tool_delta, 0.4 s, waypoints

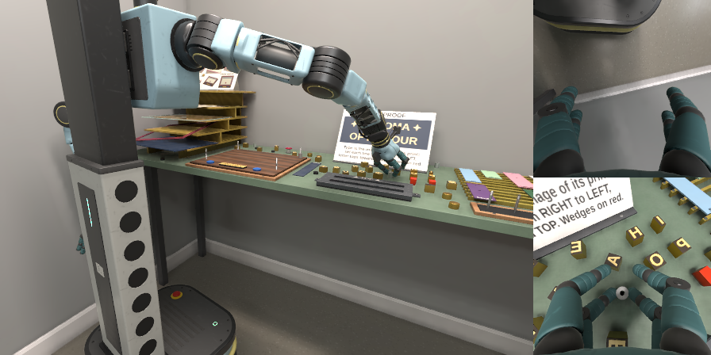R 452 241 938, 56 75 35, 53 0 -85, 27, tips 18 -22 131, 19 21 131, -19 14 131, -19 -14 131. L -666 594 986, -12 98 -15, -61 -19 -77, 112, tips 19 66 131, 19 -66 131, -19 -66 131, -19 66 131. Base. Camera 1074, 0 29 96, 100 -2 0

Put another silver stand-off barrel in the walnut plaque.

R508473427501501500501t500500500i500500500m500493498r500506498 L499500500500501500500 B500500500
